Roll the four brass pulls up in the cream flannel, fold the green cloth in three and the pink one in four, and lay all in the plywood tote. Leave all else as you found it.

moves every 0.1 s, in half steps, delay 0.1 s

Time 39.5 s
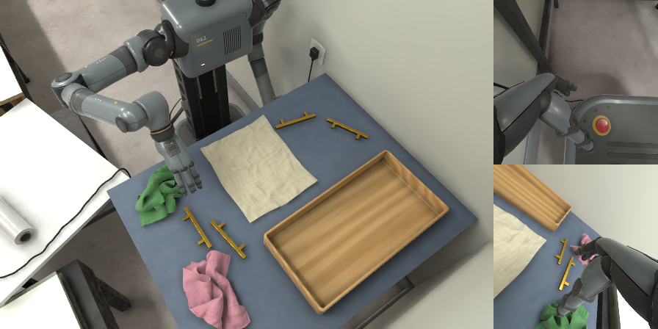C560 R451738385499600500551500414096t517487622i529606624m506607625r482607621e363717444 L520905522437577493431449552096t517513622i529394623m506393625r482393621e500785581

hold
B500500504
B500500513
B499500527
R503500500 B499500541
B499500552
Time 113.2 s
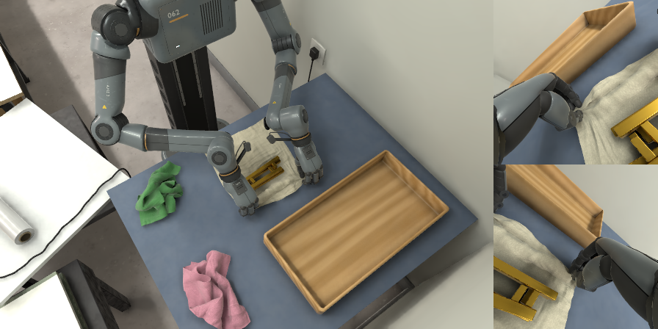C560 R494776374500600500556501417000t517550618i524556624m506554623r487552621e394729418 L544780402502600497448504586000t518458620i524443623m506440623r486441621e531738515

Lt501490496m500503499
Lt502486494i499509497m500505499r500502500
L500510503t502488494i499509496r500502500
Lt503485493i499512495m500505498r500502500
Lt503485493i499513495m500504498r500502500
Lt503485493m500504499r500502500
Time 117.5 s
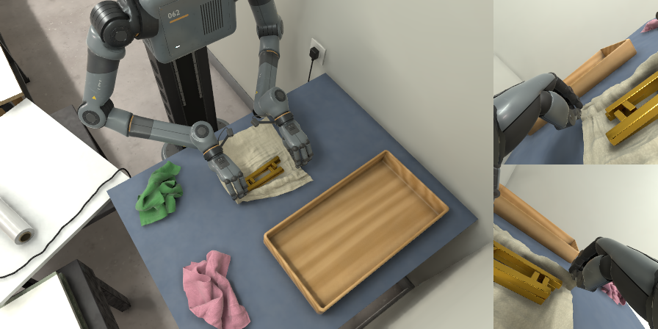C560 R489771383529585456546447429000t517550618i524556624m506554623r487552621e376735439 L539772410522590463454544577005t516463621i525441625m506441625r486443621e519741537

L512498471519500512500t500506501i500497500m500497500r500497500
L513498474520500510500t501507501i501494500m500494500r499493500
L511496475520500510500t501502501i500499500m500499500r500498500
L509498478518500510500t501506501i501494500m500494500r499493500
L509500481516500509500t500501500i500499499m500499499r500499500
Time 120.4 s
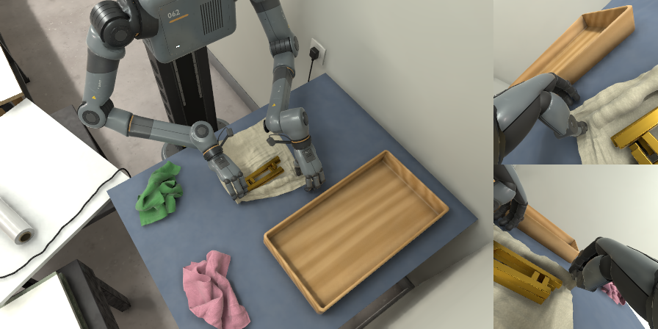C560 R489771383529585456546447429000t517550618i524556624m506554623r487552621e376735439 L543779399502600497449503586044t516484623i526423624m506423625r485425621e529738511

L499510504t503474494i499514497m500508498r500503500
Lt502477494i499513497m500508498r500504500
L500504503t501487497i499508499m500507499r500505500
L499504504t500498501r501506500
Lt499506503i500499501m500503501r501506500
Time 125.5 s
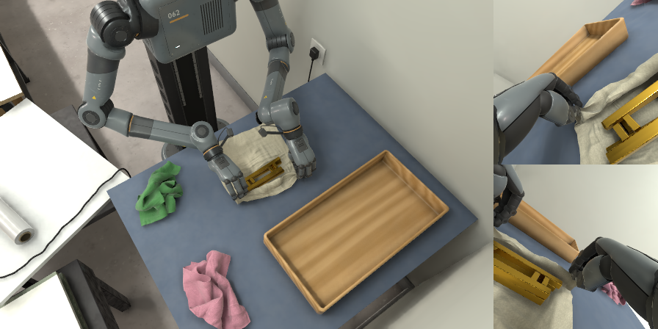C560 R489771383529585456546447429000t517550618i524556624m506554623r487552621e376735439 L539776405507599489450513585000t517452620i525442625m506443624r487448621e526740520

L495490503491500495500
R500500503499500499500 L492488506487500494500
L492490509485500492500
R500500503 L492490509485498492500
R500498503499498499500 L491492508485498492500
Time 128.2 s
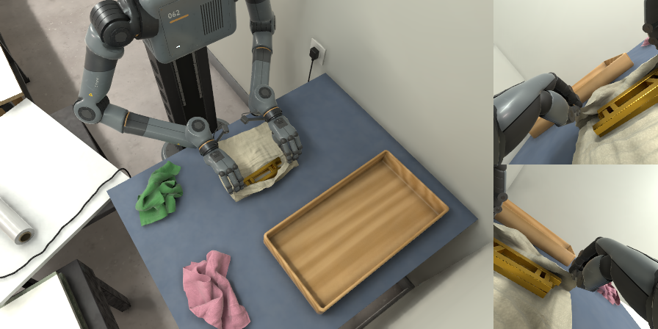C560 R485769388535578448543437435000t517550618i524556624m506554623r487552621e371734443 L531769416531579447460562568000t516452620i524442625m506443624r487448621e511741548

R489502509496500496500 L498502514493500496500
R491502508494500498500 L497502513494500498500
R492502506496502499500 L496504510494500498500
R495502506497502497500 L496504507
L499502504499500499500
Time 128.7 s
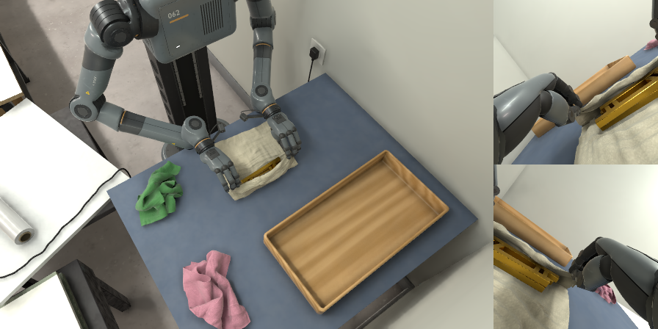C560 R483770390537575444541433438000t517550618i524556624m506554623r487552621e369733445 L531770420534575443462567564000t516452620i524442625m506443624r487448621e511739551

R499502501
hold
hold
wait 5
R499500501 L499500504
R495502503 L498502506499500499500
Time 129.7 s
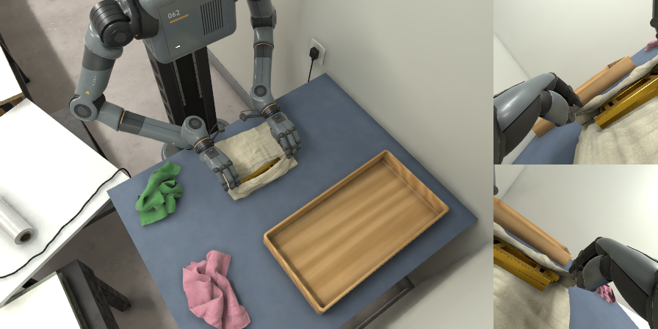C560 R483770390537574444541433438000t517550618i524556624m506554623r487552621e369733445 L531770420534574442462567564000t516452620i524442625m506443624r487448621e512739551

R491506508 L496506510
R491508510497498500500 L495508512497500500500
R494508510 L495508512
R495508509 L494508510
R496510507 L495510509
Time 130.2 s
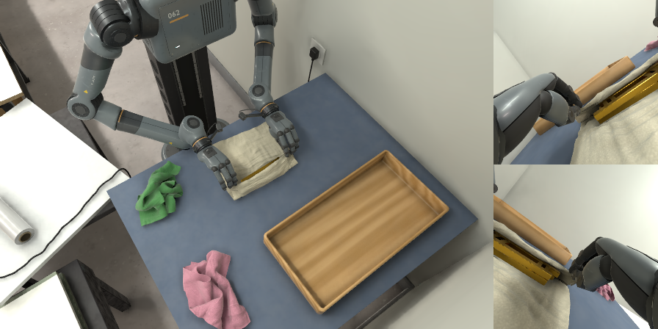C560 R481772392538573443541432439000t517550618i524556624m506554623r487552621e367732446 L529772423534573441462568563000t516452620i524442625m506443624r487448621e512738554

R495510506 L496510507
R496506504 L498508506
R497504503 L499504504
L499502501
R499502501
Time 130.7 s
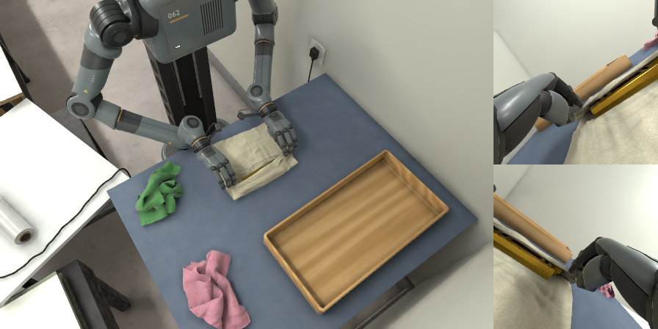C560 R480774394538573443541432439000t517550618i524556624m506554623r487552621e367732446 L529774424534573441462568563000t516452620i524442625m506443624r487448621e513737554

hold
hold
R502500504 L499500501
R501502508 L496502502
R498504511501502499500 L495504503501500499500
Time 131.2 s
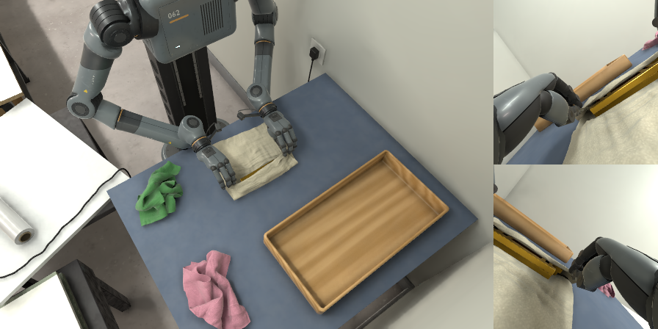C560 R480774395538573443541432439000t517550618i524556624m506554623r487552621e367732447 L528774424534573441462568563000t516452620i524442625m506443624r487448621e513737554

R498504511t504516492i499484493 L495506503
R496504510499500499500t503509496i499488495m500496498r500501500 L496504504t504483491i499516493m500508496r500498500
R496504507t501495502i500497499m500502500r500505500 L498502506t502500500i499506498m500502499r500495500
Rt500484505i500505501m500507502r499508500 L498502506t500515504i500497500m500496501r499492500
R499500504i500504501m500506502 L496502504i500499500m500498500
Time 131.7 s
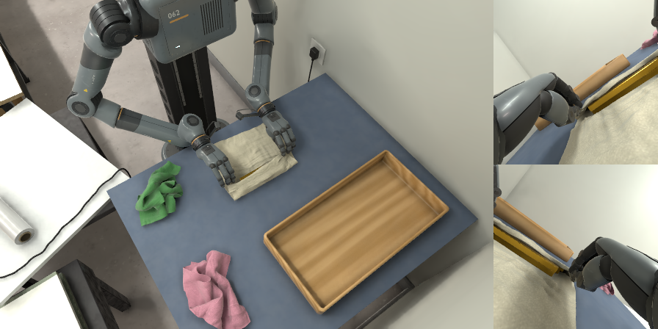C560 R479775397538573443540432439000t517547620i524556624m506555623r487554621e366732448 L527775426535573442463568563000t516453620i524442625m506442624r487445621e513737555

R498500506t500485503i501507500m500508501r499508500 L496502504t500520503i501494500m500494500r499492500
R496500507t500494501i500502500m500502500r500503500 L496500507t500507501i500498500m500498500r500498500
R494500510t500494500i500505500m500505500r500505500 L494500510t500506500i500495500m500495500r500495500
R492500512t500497500i500502500m500502500r500502500 L491500513t500501500i500498500m500498500r500498500
R491500513t500495500i500504500m500504500r500504500 L491500516t500503500i500496500m500496500r500496500
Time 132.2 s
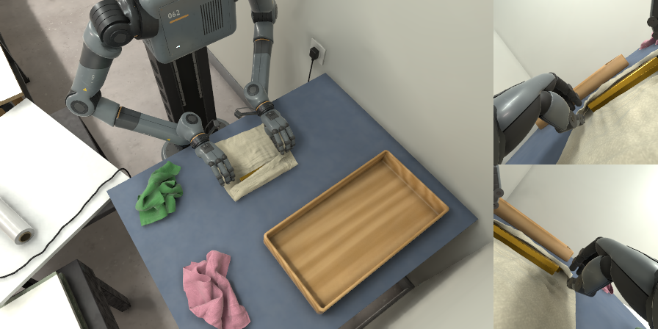C560 R478775399538573443540432439017t517530623i525564625m506564625r486564621e365732449 L525775428535573442463568563018t517471624i525436625m506436624r486436621e512736557

R491500516t500498500m500502500r500502500 L492500515
R492500515501500501500t500497500i500503500m500503500r500503500 L494500513t500503500i500497500m500497500r500497500
R492500512503500503500t500497500i500503500r500503500 L494498513503500503500i500498500m500498500r500497500
R494498510506500502500m500502500e492494501 L495496512506500502500t500502500i500497500m500498500
R495494512507500504500t500497500i500502500m500502500r500502500 L495494509506500502500t500502500m500498500r500498500
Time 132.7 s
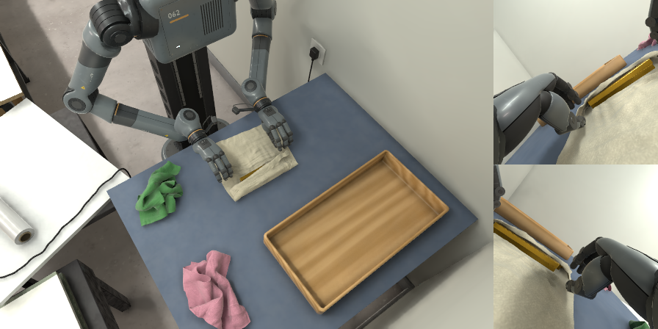C560 R475775403537575445541434437025t517526623i525568625m506568625r486568621e363730450 L523775432534575443462566565025t516474624i525432625m506432624r486432621e511735561

R495490512506500505500i500502500m500502500r500502500 L495492509506500502500i500498500m500498500r500498500
R494490510506500505500t500497500i500502500m500503500r500502500 L496490510507500504500t500502500i500498500m500498500r500498500
R495490509506500502500t500498500i500502500r500502500 L495488512506500505500t500502500m500498500r500498500
R496488510506500502500t500498500i500502500m500502500r500502500 L496488510506500505500t500503500i500498500m500498500r500498500
R496488510506500505500 L498488509506500502500
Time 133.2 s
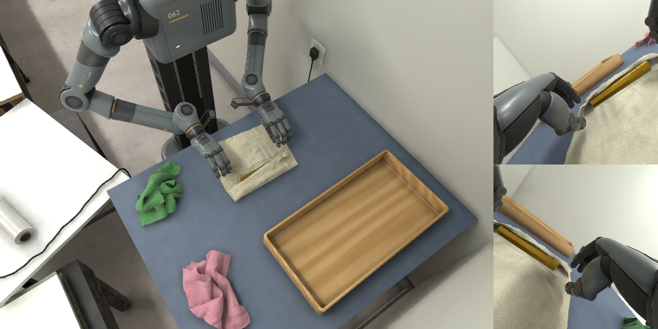C560 R474772406534579450544439434031t517523623i526571625m506571625r485571621e360729453 L522772435531580448460561569031t516477624i526429625m506429625r485429621e507733564

R496488507504500504500t500499500m500501500r500501500 L498488509506500502500m500499500r500499500e482496508
R498490506503500503500i500501500 L498490506i500499500m500499500
R497492503503500503500 L497494503501500501500
L499498501
hold
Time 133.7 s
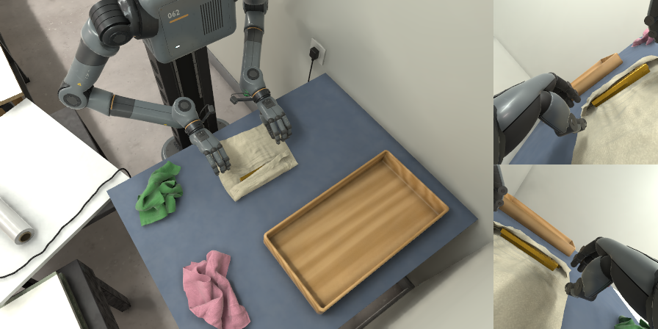C560 R473770408532582452545443432033t517522623i526572625m506572625r485572621e359728454 L521770436529582450459558570034t516478623i526428625m506428625r485428621e504733565

hold
R507496495506500502500 L504496504504496504500r500499500
R514490491510500506500 L510496509509492505500t500501500i500499500m500499500
R520486486515498510500 L514494515512488508500
R526484483519496514500 L515494519515486510500t500502500i500499500m500499500r500499500
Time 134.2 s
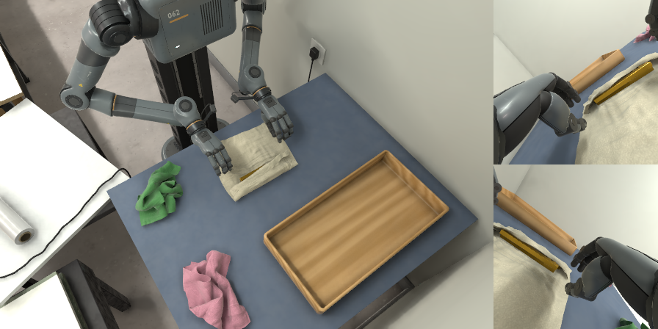C560 R476769406528587459548450428033t517522623i526572625m506572625r485572621e362730452 L523770438528585456453552571035t516479623i526427625m506427625r485427621e501733565

R530482484521496516500 L517496520516484512500i500499500m500499500
R530484484522496517500 L517496520516484512500i500499500m500499500r500498500
R532486485524496516500 L518496522516484512500i500499500m500499500
R530488487524498516500 L517496520516484512500t501502500i500499500m500499500
R530492487522498517500 L517496520518484513500i500499500m500499500
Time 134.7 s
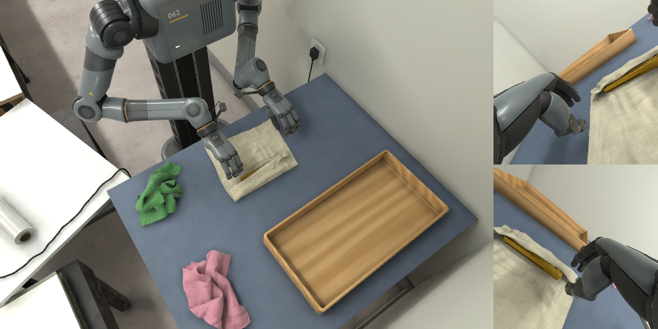C560 R484765402515597479556474421033t517522623i526572625m506572625r485572621e374735443 L527769445523594474437534570038t516480623i526426625m506426625r485425621e498734564

R532496488521496516500 L518498519515484513500i500498500m500498500r500499500
R536498489521496516500e558506455 L518500519512484511500t500501500
R539498489522498517500 L518500522510482509500t500501500r500498500
R542498489522498517500 L518500522508480509500
R545498492521496516500 L517502520506480511500t500502500i500499500m500499500
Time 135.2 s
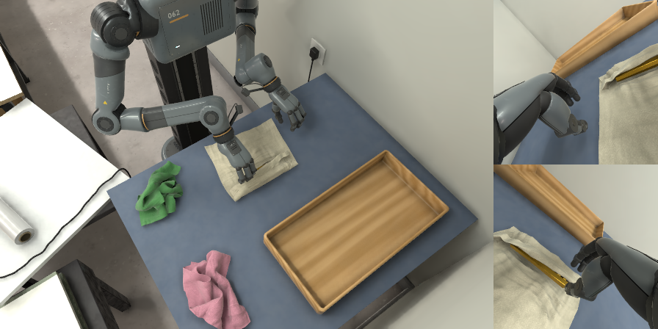C560 R493765400499600501560501420033t517522623i526572625m506572625r485572621e392737432 L532769451515598488423519561042t517482623i526424625m506424625r485424621e494736561

R544500493521496516500 L517502520508480509500e491506486
R542500492521496516500 L517502520508480509500i500499500m500499500r500499500
R538500493519496517500 L517502520508480509500i500499500m500499500
R529502494519498517500 L515502522509482511500t500501500i500499500m500499500r500499500
R518504497518498513500 L511502521506482511500
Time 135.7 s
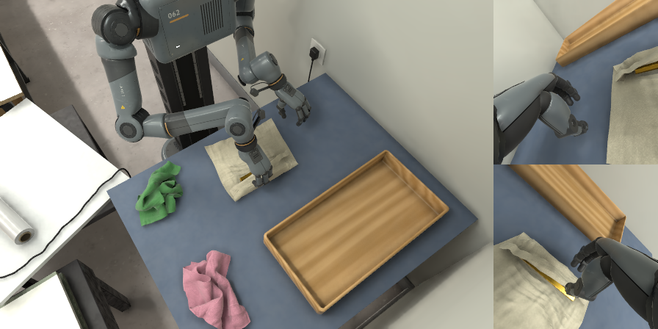C560 R504765399483596520561526425033t517522623i526572625m506572625r485572621e411735425 L536770457506600497412507546045t517484623i526423625m506422625r485423621e490737557

R510508501513498509500 L510502519506484508500e505506491
R502520504506500505500 L505500515505488507500e520504496
R496530507501500501500 L505498510503490505500e518502497
R495522506 L503500505e510502498
Le503500500
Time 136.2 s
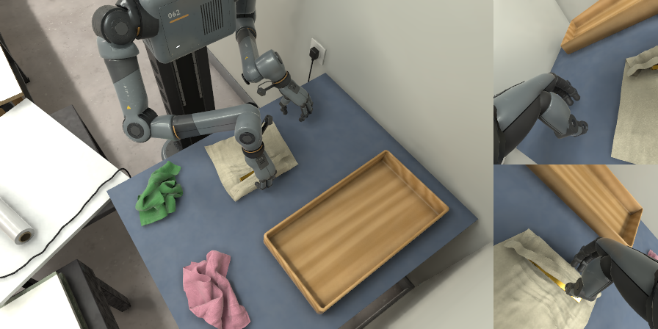C560 R504770400478594526560534428033t517522623i526572625m506572625r485572621e414735425 L538770461500600500407500536045t517484623i526423625m506422625r485422621e492738556

hold
hold
R497500503
R496500507
R494500510
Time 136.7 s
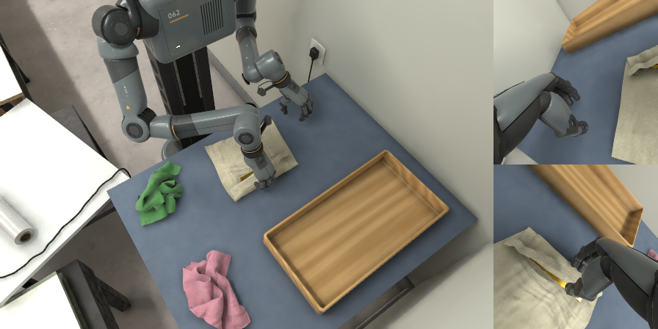C560 R504770401479594526560534427033t517522623i526572625m506572625r485572621e413735425 L538770461500600500407500536045t517484623i526423625m506422625r485422621e492738556

R491500513
R491500516
R492500515
R492500515
R491500516501500501500
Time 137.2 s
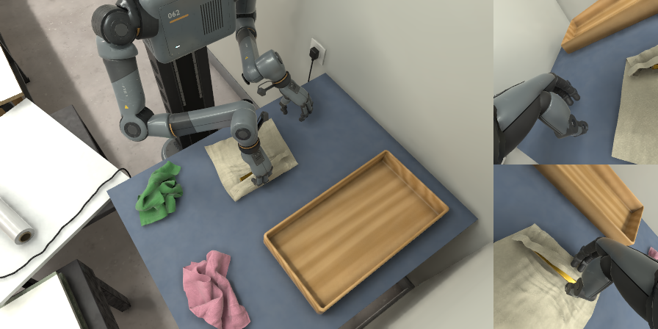C560 R501770405479594526560534427033t517522623i526572625m506572625r485572621e411736427 L538770461500600500407500536045t517484623i526423625m506422625r485422621e492738556

R490500515
R491500513
R492502515
R492502515
R492504515
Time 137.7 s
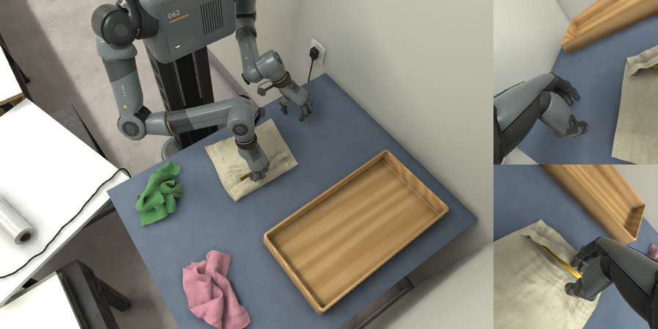C560 R499770408478594526560534428033t517522623i526572625m506572625r485572621e409737429 L538770461500600500407500536045t517484623i526423625m506422625r485422621e492738556

R491504516
R491506513
R492508512
R495510509
R496510507
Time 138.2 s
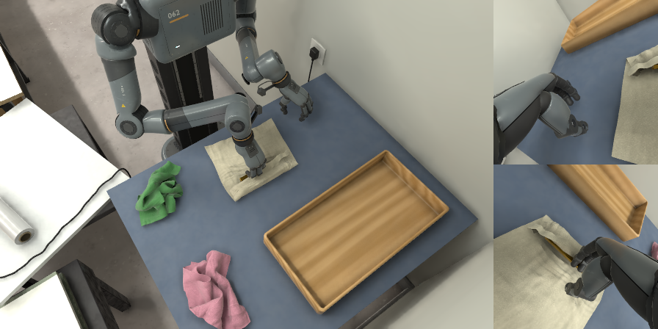C560 R497772412478594526560534428033t517522623i526572625m506572625r485572621e406738431 L538770461500600500407500536045t517484623i526423625m506422625r485422621e492738556

R498510506
R497508503
hold
R499506501m500502501
Rm500503501
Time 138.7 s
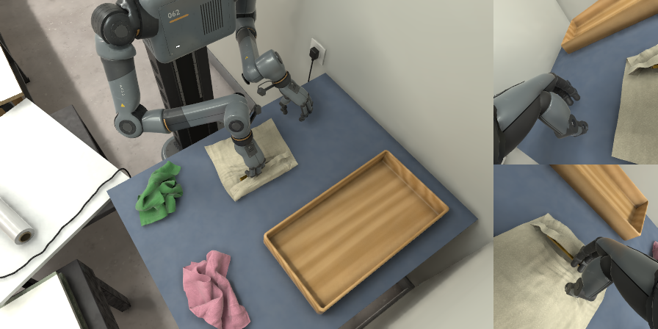C560 R496773413478594526560534427033t517522623i526572625m506570624r485572621e405739432 L538770461500600500407500536045t517484623i526423625m506422625r485422621e492738556

hold
Rm500503501
hold
Rm500503501
hold
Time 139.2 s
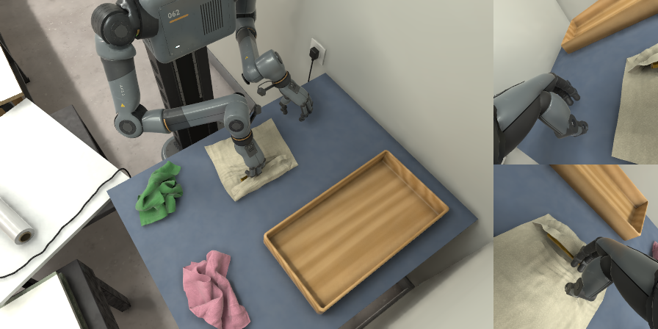C560 R496773413479594526560533427033t517522623i526572625m506572624r485572621e405739432 L538770461500600500407500536045t517484623i526423625m506422625r485422621e492738556

R496504504t500499500i500501500m500504501r500501500
R487498515 L499500499
R476492527503496500500t500498500i500501500m500504501r500502500 L496500499500498500500
R471488530500486497500m500502500e462498504 L490500499
R468490527497478495500t500498500i500501500m500500499 L487500499500498500500
R467492522497476492500m500499499 L487500497
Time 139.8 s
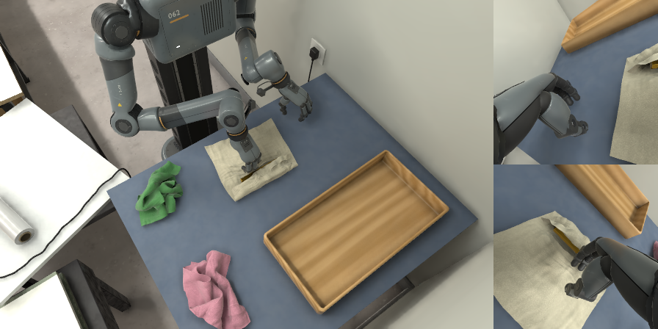C560 R491771418478595524566532432038t516520623i526573625m506576625r485574621e397738433 L536770461500600500407500535045t517484623i526423625m506422625r485422621e491738556

R468494517495474490500t500498500i500502500r500501500 L487502497500498500500
R470494516494474492500i500501500 L487502497
R470496513494474492500i500501500r500502500 L487500497500498500500
R471496509495474490500r500501500 L486500498
R471496509497474492500t500499500i500501500m500501500r500501500 L484500497500498500500
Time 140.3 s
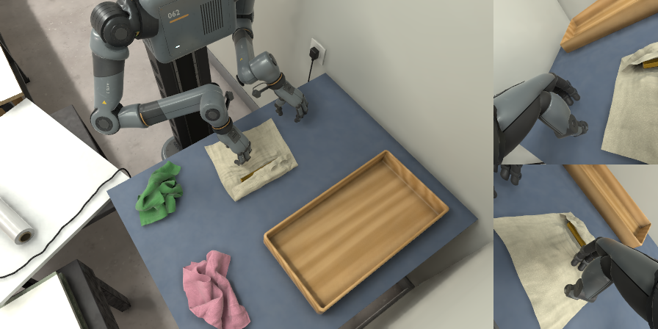C560 R483770423482597513583523449040t516519623i526575625m506575624r485575621e382735434 L533770460500600500406500534045t517484623i526423625m506422625r485422621e489738555

R474498509497476492500i500501500r500501500 L484500497500496500500e505504497
R475500507495476490500t500498500i500502500m500502500 L486500495e515504498
R476498508494474492500m500501500r500501500 L486500495500498500500
R477498511495474493500m500501500r500501500 L484500497
R477500511497474492500 L483502495499498501500e504500498
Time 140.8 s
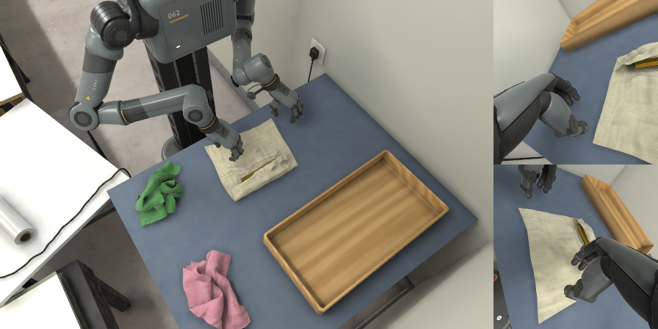C560 R476769425487599505595513471043t516517623i526577625m506577625r485577621e369728433 L528770459500600500405500531045t517484623i526423625m506422625r485422621e490739554

R478502513499474492500 L483502495500498500500e513502498
R478502515501474493500 L480502496500498500500e514502496
R478502515500474494500r500501500 L478504494500498500500e511502497
R478504515500474494500 L478504494e502502494
R478508515501474493500 L477504496499498499500e494502495
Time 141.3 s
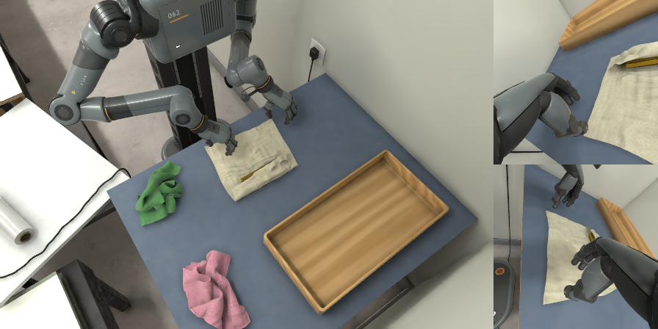C560 R470770429494600501600506496044t516517623i526577625m506577625r485577621e359719432 L523771458501600500404501530045t517484623i526423625m506422625r485422621e493739553

R480508514501472493500 L478504494499496499500
R482508514501472493500t501499500i500501500m500501500 L480506496
R487512512501474493500 L483510495501498499500
R491514508501476496500 L487512497501498499500
R493516505501478496500 L493512499500498500500
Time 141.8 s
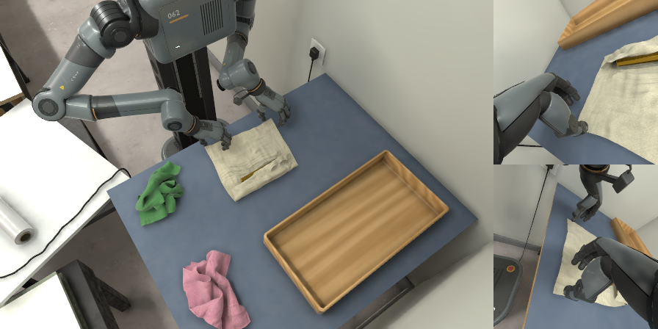C560 R465772432500600501598500522045t517516623i526578625m506578625r485578621e355710427 L517773456502600500404502527045t517484623i526423625m506422625r485422621e490740552

R495520503501482496500 L497514500499498499500
R499526501500490497500 L499522499
R500528500 L500524500
R500518500 L501514501
hold
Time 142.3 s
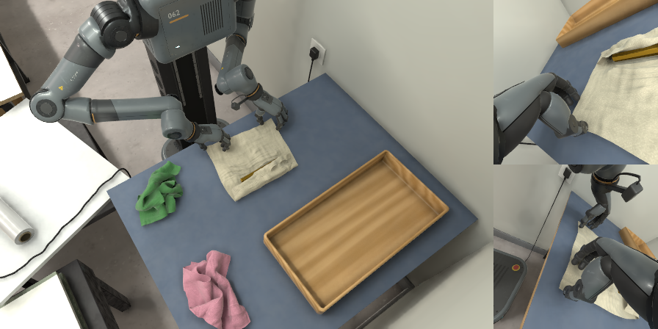C560 R464779433502600502595497532046t517516623i526578625m506578625r485578621e356710425 L517778456503600500404503526045t517484623i526423625m506422625r485422621e490739552

L500500500
hold
R501500501 L499500499
R509500502 L497502495
R513502503499500501500 L497504492
R514502502 L497504492e512504492
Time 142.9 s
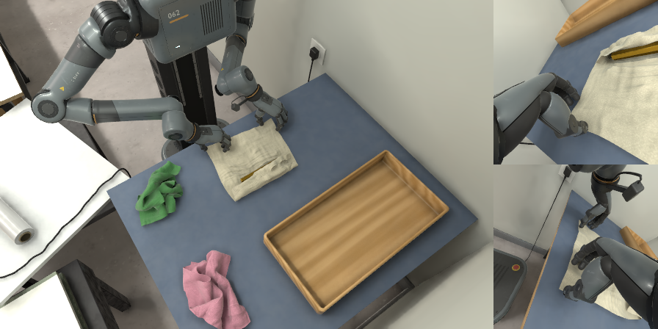C560 R466779433502600501595497532046t517516623i526578625m506578625r485578621e357712426 L516779455503600500404503526045t517484623i526423625m506422625r485422621e490740551

R513502501 L495504493e519504493
R507500501 Le511502497
hold
hold
hold
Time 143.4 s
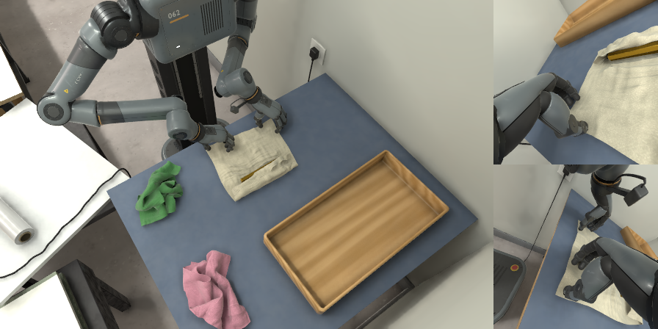C560 R468779433502600501595498532046t517516623i526578625m506578625r485578621e358713425 L516779454503600500403503526045t517484623i526423625m506422625r485422621e493740551

R500502500
R501506501 L501504499
R501508501 L500506500
R500508500 L500508500
hold
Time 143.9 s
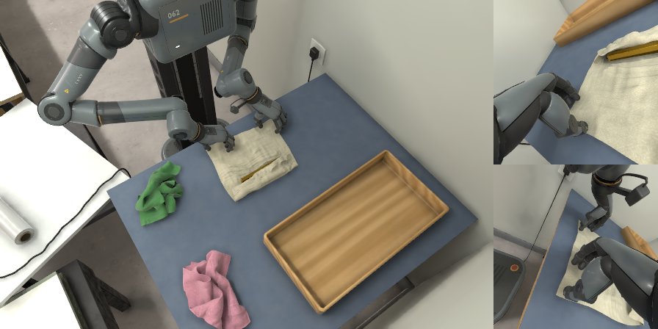C560 R468780433502600501595498532047t517515623i526578625m506578625r485578621e359714426 L516780454503600499403503526045t517484623i526423625m506422625r485422621e493740551

hold
R499508499t500501501
L500508500500500500500
Rr500498500 Lt500499500i500501500m500501500r500503500
R500508500t501506500i500497500m500498500r501494500 Lt501494500i500504500m500502500r501506500
R501508499t500503500m500497500r500497500 Lt501487498i499508499m500504499
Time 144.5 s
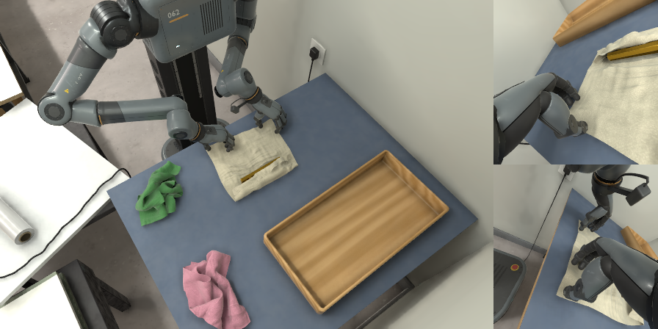C560 R468780434501600501595499532046t516515624i526577625m506578625r485576621e359714426 L516780454502600499403502526044t516484623i526424625m506423625r485425621e493740551

R503508500t501508499i500496500m500498500r500496500 Lt502477496i499512498m500507499
Rt500501500i500499500r500499500 L503506500t503470492i499516497m500510498r500503500
R503508500t501501500m500499500r500498500 Lt502477494i499512497m500509498r500504500
Rt501510499i500494499m500496499r500496500 L501504501t501490498m500507499r501506500
R501506499t502525494i499486497m500492498 L500504500t499503502i500501500r501507500
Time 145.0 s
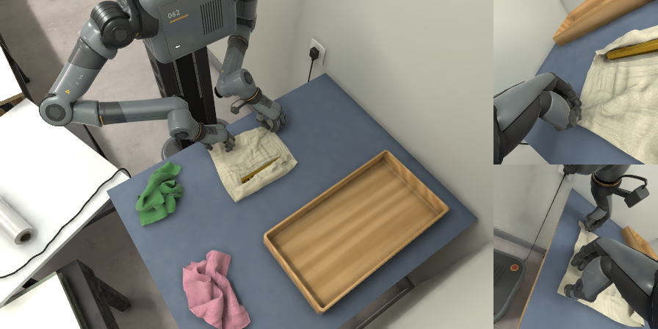C560 R469780434501600501595499532038t517519623i526573624m506575624r485571621e359715426 L516780454502600499403502526000t519454617i525441621m506435622r486432621e493740551

Rt504538487i498479494m500489497 L499506499t499507504i500499502m500502501
R503506500t503531488i499482495m500489498r500496500 Lt499510504i500497502m500499501r500502500
R504504501t502517493i499488497m500491498r500495500 Lt499512504i501494503m500498502r500498500
R504504501t501509497i499490498r501494500 L500508500t499513504i501492503m500497502r500497500
R503506500t501507498m500496500r501494500 Li501494502m500499501r500499500
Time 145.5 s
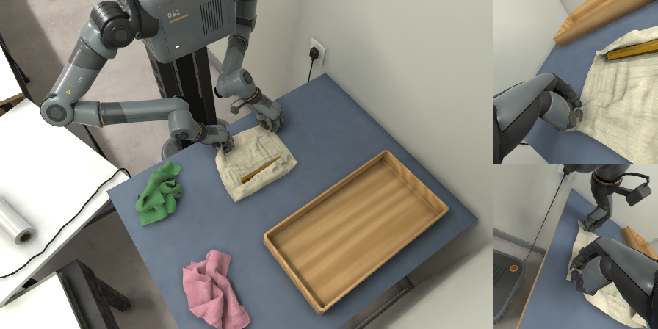C560 R469781434502600501595498532000t518546617i525560622m506560621r486564621e360715426 L516780454503600499403503526010t518463621i525439623m506435624r486435621e493740551

R503508500t501504499i499491498m500498501r501494500 Lt499511503i500494502m500500501
Rt501502501i499493499 L499510501t499506502i500499501m500503500r500503500
Rt501501501r500497500 L499510501t499500500i500501500m500501500r501506500
R501510499t501503500m500499501r500497500 L499510501t500492498i500506499m500503499
R501508499 L499508501t501483494i499510497m500504498
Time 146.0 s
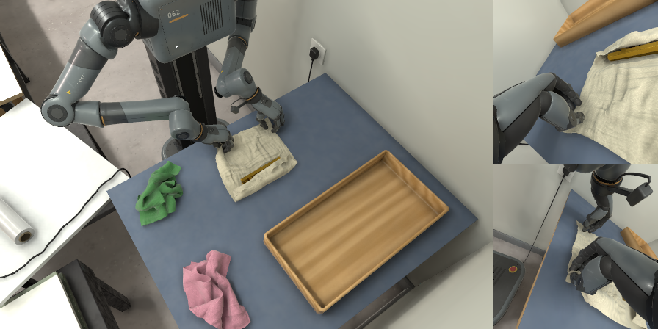C560 R470780434503600501595497532000t517543620i524557623m506558622r486558621e360716426 L516780454503600498403503526011t517464622i525438624m506437624r486439621e493740551

R500508500t502508497i499493498m500497500r500498500 Lt503476490i499514495m500507497
R501508499t502510496i499492497m500497499r500498500 Lt503477489i499514495m500508497r500502500
R501508499t503516493i499489496m500496498 L500506500t503480489i499513494m500507497
Rt504520491i499487495m500495498 Lt504481490i499514494r500502500
R501508499t505524488i499485494m500494498 L500508500t504481490i499516494m500505499r500502500
